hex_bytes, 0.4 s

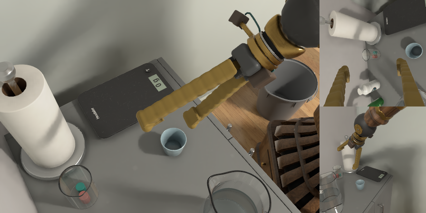R 14 570 345, -69 70 -16, 59 68 43, 140. Camera 844, -1 83 55, 100 1 0

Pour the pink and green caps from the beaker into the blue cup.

7F574DA0A73881CB8B000
